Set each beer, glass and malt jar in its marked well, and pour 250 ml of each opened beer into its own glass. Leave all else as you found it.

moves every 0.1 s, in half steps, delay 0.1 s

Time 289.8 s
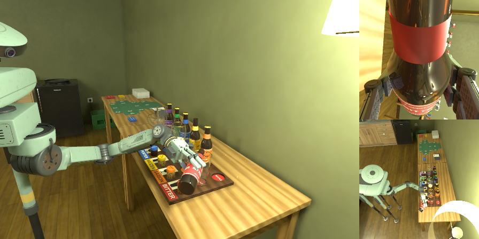C519 R516605419557530423529405485057e404626489

R512472501480490525500
R508480501487492517500
hold
hold
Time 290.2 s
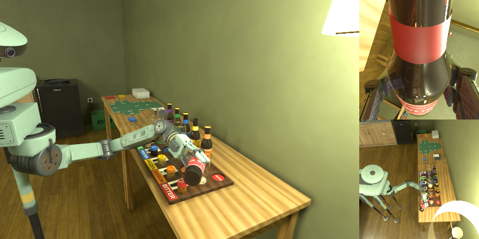C519 R518601419557530423543410498057e405622490

hold
hold
hold
hold
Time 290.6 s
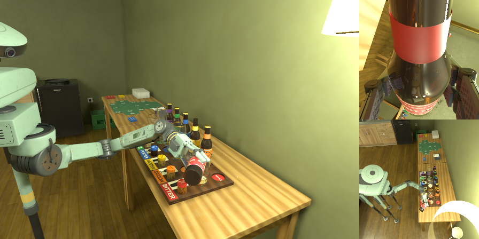C519 R518601419557530423543410497057e405622490

hold
hold
hold
hold
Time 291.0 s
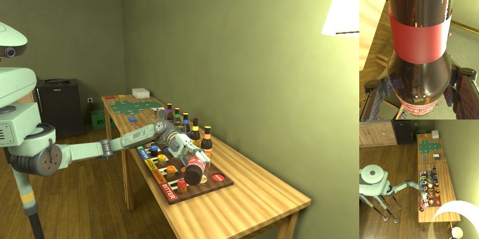C519 R518601419557530423543410497057e405623490

hold
hold
hold
hold
